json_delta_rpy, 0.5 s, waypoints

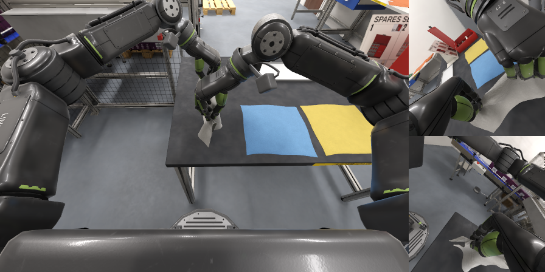R 387 -16 157, 0 1 -100, 2 100 1, 0, tips 15 38 125, 22 51 126, 5 51 126, -12 47 122, -28 49 110. L 538 -13 156, 0 -1 -100, 0 100 -1, 0, tips 17 -45 121, 18 -56 127, 3 -43 123, -12 -47 122, -28 -49 109. Base. Head 0 55. Camera 96 -1 472, 57 0 -82, 0 -100 0

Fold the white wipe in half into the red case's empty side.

{"right": {"position": {"x": -1.1, "y": 1.3, "z": 48.2}, "rotation": {"roll": 0.0, "pitch": 0.0, "yaw": 0.9}, "thumb": {"thumb_x": 4.7, "thumb_y": 32.9, "thumb_z": -15.6}, "index": {"index_x": -3.1, "index_y": -19.1, "index_z": -8.8}, "middle": {"middle_x": -0.2, "middle_y": -8.7, "middle_z": -4.4}, "ring": {"ring_x": 0.0, "ring_y": -0.2, "ring_z": -0.1}, "little": {"little_x": 0.0, "little_y": -0.1, "little_z": 0.0}}, "left": {"position": {"x": 0.5, "y": -0.9, "z": 49.1}, "rotation": {"roll": 0.1, "pitch": 0.0, "yaw": -0.1}, "thumb": {"thumb_x": 1.9, "thumb_y": -19.7, "thumb_z": -10.2}, "index": {"index_x": 1.7, "index_y": 21.2, "index_z": -8.9}, "middle": {"middle_x": 1.2, "middle_y": 4.7, "middle_z": -2.9}, "ring": {"ring_x": 0.0, "ring_y": -0.5, "ring_z": -0.1}, "little": {"little_x": 0.1, "little_y": 0.0, "little_z": 0.0}}, "base": {"forward": 0.0, "left": 0.1, "turn_left": 0.0}, "head": {"pan": 0.1, "tilt": -0.1}}
